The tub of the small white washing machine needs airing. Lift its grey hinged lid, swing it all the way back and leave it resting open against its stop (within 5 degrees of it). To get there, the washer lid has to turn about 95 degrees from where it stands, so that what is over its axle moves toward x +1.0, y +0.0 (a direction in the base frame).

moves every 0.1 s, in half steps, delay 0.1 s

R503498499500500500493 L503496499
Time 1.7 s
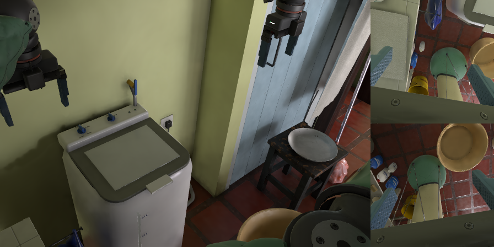C540 R573610454500600500577500564110e687572505 L431620393500600500577500564110e427605273

R495516497496500507500
R482544495490502520486
R470568495486504529500
R464580493484504532493e524564506 L506496502
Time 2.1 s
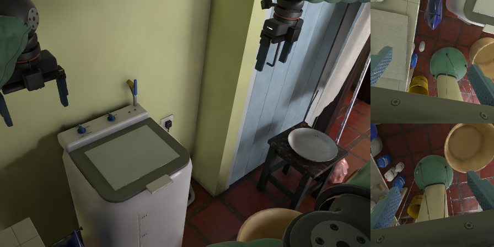C540 R570617454491600495577510563096e689576505 L431620393500600500577500564110e427605273

R461586491484504532500e523562505
R456594490483504534492
R454596489483506534500 L502498497
R454600489482506536493
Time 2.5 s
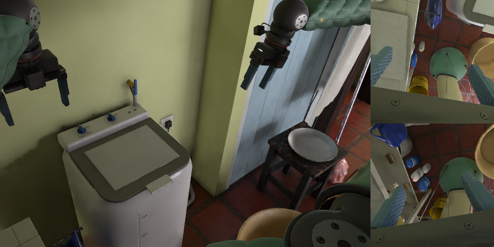C540 R560636452469594484574535558081e694589506 L431620393500600500577500564110e427605273

R454600489483506537500e517576499
R453602491482506538493e516574498
R455598492482506536500
R456600490482508536493
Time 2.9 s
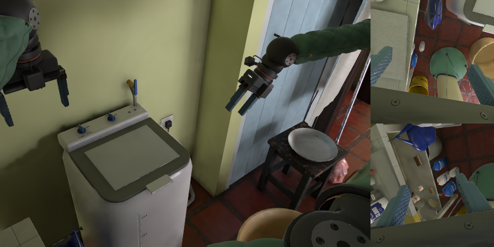C540 R550657450446580474564559549067e698605506 L431620393500600500577500564110e427605273

R458600492483510537500
R458600492483510537493
R458598492483508534500e486584496
R457600493484510532493e477588495
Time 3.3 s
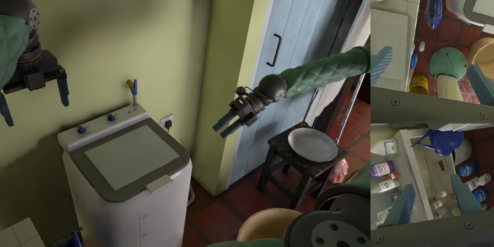C540 R540678449427560469550579537053e699622505 L431620393500600500577500564110e427605273

R464592493486510529500e474582493
R471576493487508523500e479582489
R476564494489508521500e484590480
R477560495490508520494e491596473
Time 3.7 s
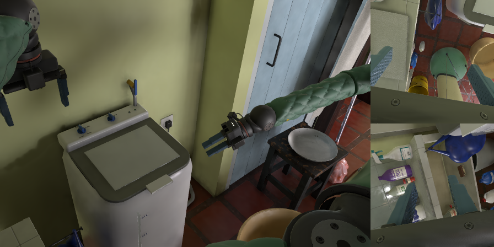C540 R532696448415542468536590525046e696639502 L431620393500600500577500564110e427605273

R480558494492508516500e491600466
R480554494493510514500e495600461
R482552495493510514500e496602455
R480550494493510514500e497604446
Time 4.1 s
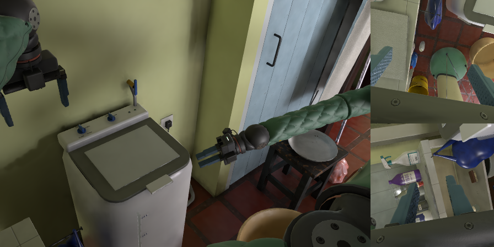C540 R528708447409531471526595518040e696659495 L431620393500600500577500564110e427605273

R481550497494512513500e500606438
R482548495494514513500e499602432
R484546495494514513500e498598430
R483550494494514513500e497606417
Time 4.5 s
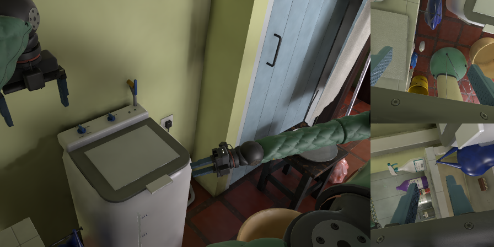C540 R524718446405522477520597512040e697681482 L431620393500600500577500564110e427605273

R482552495496516514500e494610403
R480552494496518514500e492608392
R478554493493522514500
R478558493493526514500
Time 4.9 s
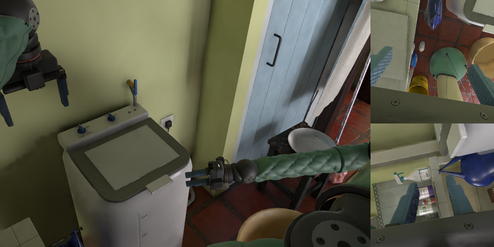C540 R519730445401511488510599506040e698702463 L431620393500600500577500564110e427605273

R481558492495526516500
R482556491494528513500
R486540496496522509500
R495518497498512506500
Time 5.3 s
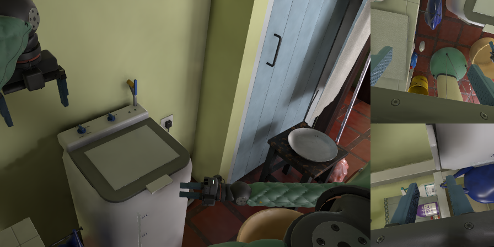C540 R515743443400501506501600500040e695723433 L431620393500600500577500564110e427605273

R499502502
hold
hold
hold
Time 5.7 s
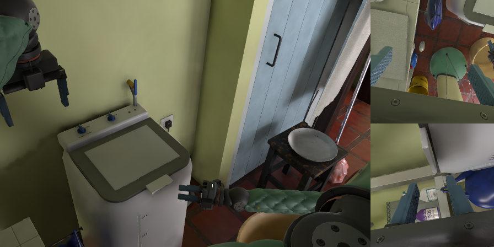C540 R514744443400500509500600500040e693727425 L431620393500600500577500564110e427605274

hold
R504494498
R504492498
hold
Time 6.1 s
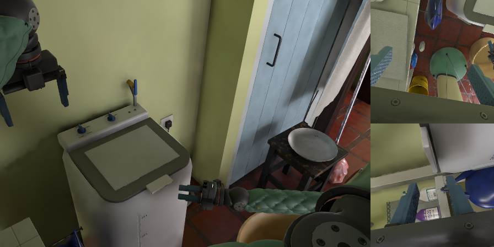C540 R514744443400500509500600500040e693727425 L431620393500600500577500564110e427605274

hold
hold
R480500516498500499500
R456502531
R438502536
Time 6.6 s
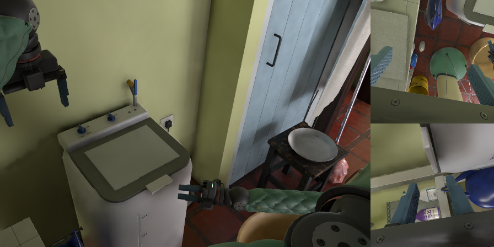C540 R513744444400500509500600500040e692727426 L431620393500600500577500564110e427605274

R434502531
R447500518
R466498509
R486496500
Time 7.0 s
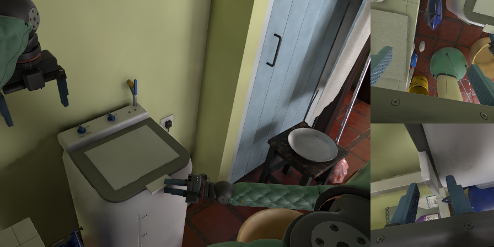C540 R499745451400500509500600500040e679728432 L431620393500600500577500564110e427605274

hold
hold
R502498501500500500460
R502498501
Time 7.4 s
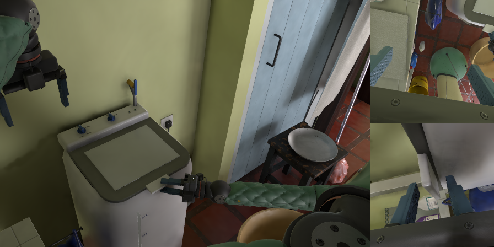C540 R497745451400500509500600500040e677729432 L431620393500600500577500564110e427605274

hold
hold
hold
hold
hold
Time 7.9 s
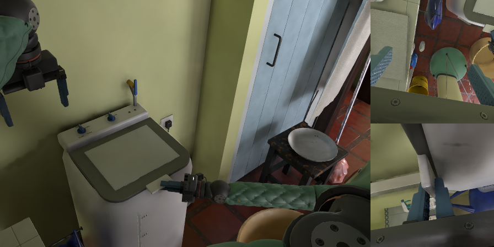C540 R497745451400500509500600500010e677729432 L431620393500600500577500564110e427605274

hold
R503480499495500497500
R501460498489500491500
R499434502483500486500e484526444
R497416505480500482500e467534426
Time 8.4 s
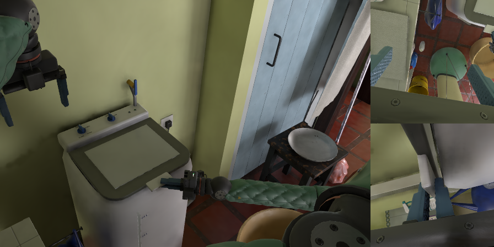C540 R497740451400505509504600495010e677729429 L431620393500600500577500564110e427605274

R491400511475500479500e445534426
R487394516474500478500e426526452
R481390521472500477500e411516483
R478394526472500477500
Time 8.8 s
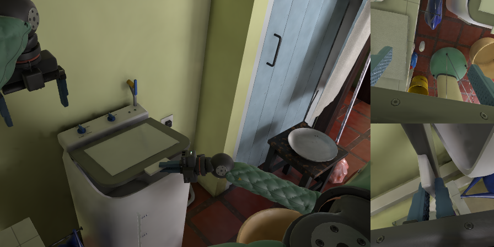C540 R495720453402520507518596478010e670736415 L431620393500600500577500564110e427605274

R471392534472500477500
R468396539472500477500
R463400545472500477500
R460404550472500477500e378462578
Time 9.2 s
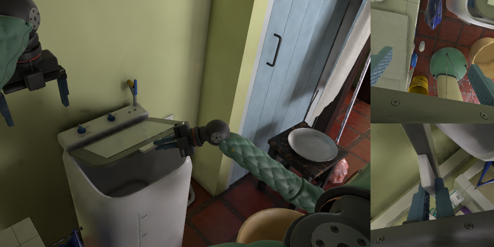C540 R490699460407537501534585460010e651735421 L431620393500600500577500564110e427605274

R455410554472500477500e375452578
R453416558472502477500e378442581
R450420563473502475500e380432582
R446426568473502475500e382424578
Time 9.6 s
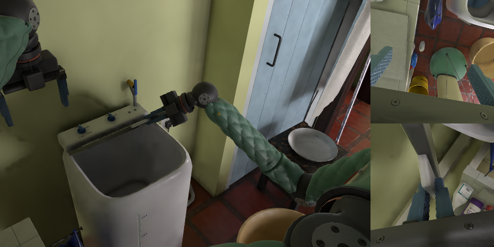C540 R482683469414550493545571446010e628726437 L431620393500600500577500564110e427605274

R444434568472500477500e386418572
R440438573472500477500e390410569
R440448573474500478500e396408561 L504496501
R438454577475502476500e399400556
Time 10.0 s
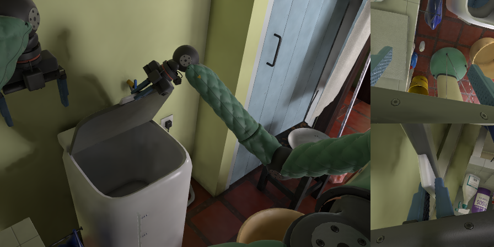C540 R469667485424562480556547432010e606710452 L431620393500600500577500564110e427605274

R436460580473502475500e401392553
R436468580475500476500e407386547
R434474583475500476500e407376544
R435482582475500476500e412368540
